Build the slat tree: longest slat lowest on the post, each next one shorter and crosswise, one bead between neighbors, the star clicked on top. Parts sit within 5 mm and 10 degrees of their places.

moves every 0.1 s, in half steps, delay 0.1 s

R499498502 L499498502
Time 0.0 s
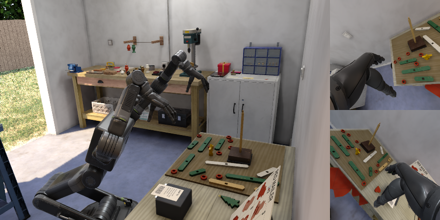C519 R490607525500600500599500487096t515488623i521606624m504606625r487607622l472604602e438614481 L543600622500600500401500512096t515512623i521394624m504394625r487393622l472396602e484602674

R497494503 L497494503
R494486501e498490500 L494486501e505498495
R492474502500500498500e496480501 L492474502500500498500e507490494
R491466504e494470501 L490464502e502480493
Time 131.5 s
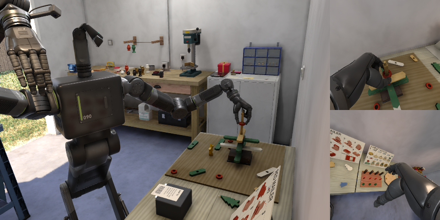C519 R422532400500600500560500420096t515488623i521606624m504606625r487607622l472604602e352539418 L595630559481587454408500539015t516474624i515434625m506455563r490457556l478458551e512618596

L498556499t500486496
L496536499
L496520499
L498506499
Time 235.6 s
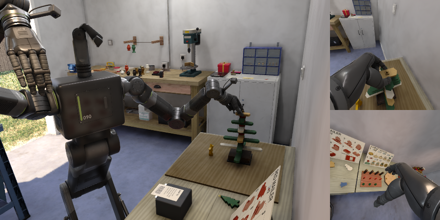C519 R422532400500600500560500420096t515488623i521606624m504606625r487607622l472604602e352539418 L593614559557579476461500408014t516474624i515434625m507455563r490457556l478459551e510629584

L498496499t500502500i500498500
L496492500t500503500i500497500
L490484503t500504500i500495500m500501504r500500503l501502502
L485476505t500504500m500500506r500501504l500502505
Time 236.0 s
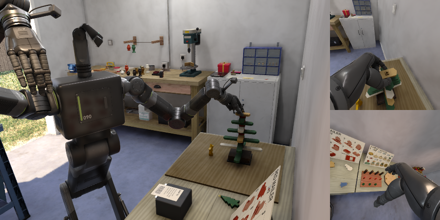C519 R422532400500600500560500420096t515488623i521606624m504606625r487607622l472604602e352539418 L593614558557579476461500408018t515476624i515431625m507455564r490457556l478459551e511629584

L478470509501508503500m499500506r500504505l501502505
L475468510502520505500m499500506r500502505l500501503e497488525
L473468516504530508500m500501505r500500504l500500502
L473468522504536508500m500500502r500499503l500500502
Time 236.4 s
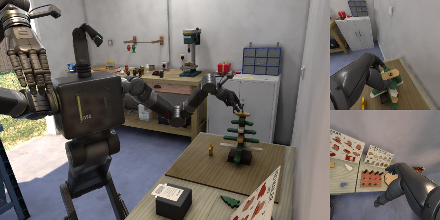C519 R422532400500600500560500420096t515488623i521606624m504606625r487607622l472604602e352539418 L589608560552580472453500412023t515479624i515427625m506456571r490460562l479461556e511627586

L470474523505538508500m500500502r500500502
L470480525506538507500m500500501r500500502l501500502
L468488529508538507500
L467496531508538507500r500500501l500500502
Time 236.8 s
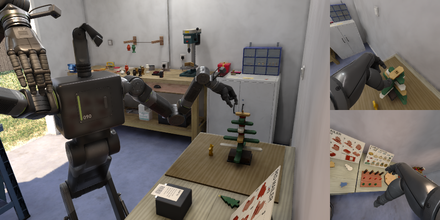C519 R422532400500600500560500420096t515488623i521606624m504606625r487607622l472604602e352539418 L582604566537585462428500430023t515479624i515427625m506456574r490459565l479461559e507627592

L466502530508538507500l500500501
L464510527509538505500
L463522525509538505500e463512531
L463532525509538505500e450508550
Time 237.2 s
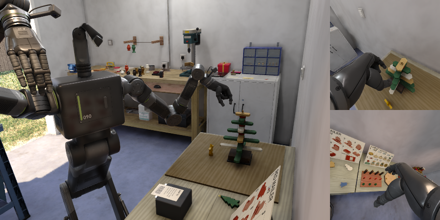C519 R422532400500600500560500420096t515488623i521606624m504606625r487607622l472604602e352539418 L575605571524588459414500449023t515479624i515427625m506456574r490459566l479461560e504629595

L462538522509538503500e441504557
L463546519509538503500e441510540
L466554511511538504500
L470564506512538502500
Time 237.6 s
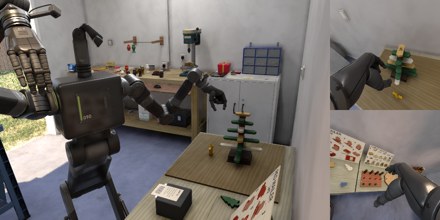C519 R422532401500600500560500420096t515488623i521606624m504606625r487607622l472604602e352539418 L567614576510591460403500475023t515479624i515427625m506456574r490459566l479461560e492631605

L472572500512538502500
L474576497513538500500
L476578489513538500500
L480578484513536499500
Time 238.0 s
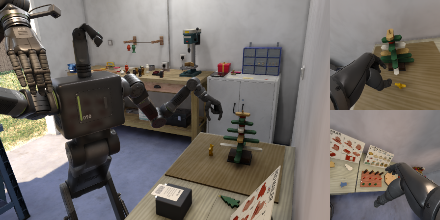C519 R422532401500600500560500420096t515488623i521606624m504606625r487607622l472604602e352539418 L560632576498595469400500506023t515479624i515427625m506456574r490459566l479461560e479636606

L485576482513536499500
L489574479514536497500
L492570476514536497500
L493564474512536496500
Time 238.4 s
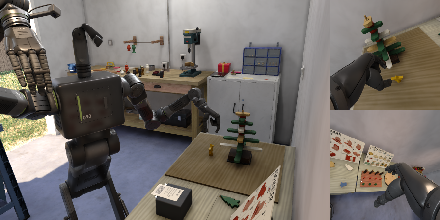C519 R422532401500600500560500420096t515488623i521606624m504606625r487607622l472604602e352539418 L557648573493598479405500531023t515479624i515427625m506456574r490459566l479461560e472638606

L496554477512532496500
L497544480510528495500
L499526485506518496500
L499510491
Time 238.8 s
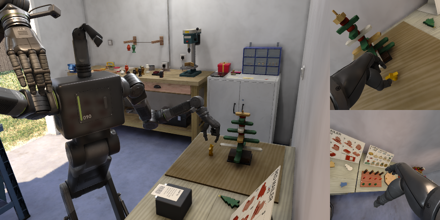C519 R422532401500600500560500420096t515488623i521606624m504606625r487607622l472604602e352539418 L557657569492599487413499549023t515479624i515427625m506456574r490459566l479461560e471638606

hold
hold
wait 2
L501506498t500498500i500503500
L501518498t500496500i500505500
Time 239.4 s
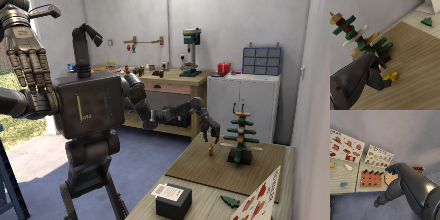C519 R422532401500600500560500420096t515488623i521606624m504606625r487607622l472604602e352539418 L556658569493599487413500550023t515479624i515427625m506456574r490459566l479461560e471639606

L500532500502502501500
L502540501t499496500i499504500
L501540498t500499500i500503499
L501532498t500493499i501508498m500500499r500500498l500500498
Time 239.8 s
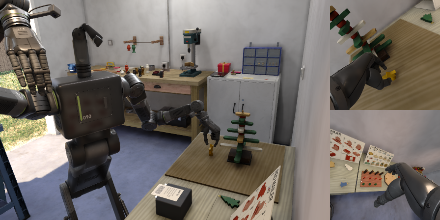C519 R422532401500600500560500420096t515488623i521606624m504606625r487607622l472604602e352539418 L557664569492599488414499550017t515475624i515432625m506456574r490459566l479461560e469640605

L499520497t500501500i500501500m500500501r500501500l501500500
L501512498t500495499i500505499m500500499r500500499l500500499
Lt500502501i499496501m500500501r500500501l500500501
hold
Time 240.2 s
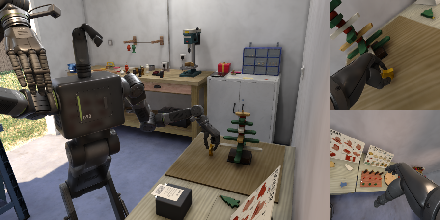C519 R422532400500600500560500420096t515488623i521606624m504606625r487607622l472604602e352539418 L557669569492599488414499550011t515472624i516436624m506456573r490460565l479461559e468641604

hold
Lt500501500
Lt500496500i500502500
L498500499t500494500i500504500
Li500504500
